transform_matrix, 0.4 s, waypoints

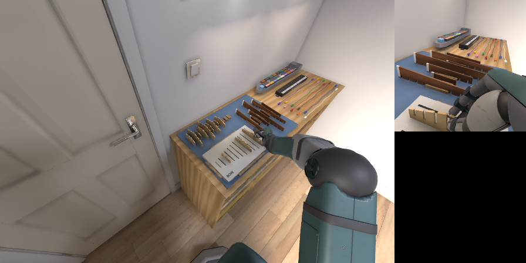R 601 468 893, 4 59 -80, 100 3 7, 2, tips 14 38 125, 21 55 125, 4 55 126. Base. Head 52 49. Camera -11 234 1562, 41 52 -75, 78 -62 0
matrix: -0.062 0.997 0.036 0.601 0.804 0.028 0.595 0.468 0.592 0.066 -0.803 0.893; gripper: 0.002; thumb: 0.014 0.038 0.125; index: 0.021 0.055 0.125; middle: 0.004 0.055 0.126
base: 0.000 0.000 0.000
head: 0.900 0.849

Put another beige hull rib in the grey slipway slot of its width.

matrix: -0.056 0.998 0.031 0.600 0.800 0.026 0.599 0.466 0.597 0.058 -0.800 0.907; gripper: 0.008; thumb: 0.014 0.036 0.124; index: 0.022 0.057 0.125; middle: 0.004 0.058 0.126
base: 0.000 0.000 -0.001
head: 0.892 0.852
